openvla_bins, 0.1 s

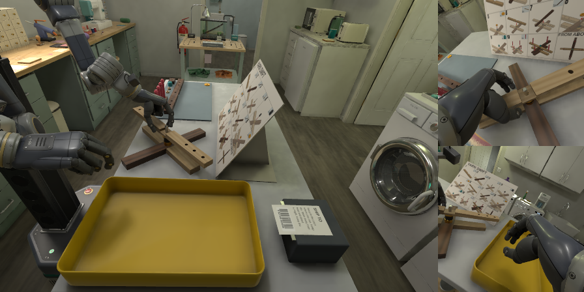R -257 40 469, 32 51 80, 91 -40 -11, 12, tips 15 33 124, 24 60 126, 6 60 125, -10 40 66, -21 39 60. L -201 -70 752, 14 91 39, -72 36 -59, 44, tips 15 -17 125, 24 -76 125, 6 -76 125, -10 -42 58, -22 -40 52. Base. Camera 1276, 6 -81 -58

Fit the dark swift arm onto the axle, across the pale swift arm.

128 128 128 128 128 128 33 128 128 128 128 128 128 128 128 128 128 128 128 128 128 128 128 124 125 128 128 128 121 128 127 127 128 128 128 128 128 128 128 130 130 129 129 129 128 128 128
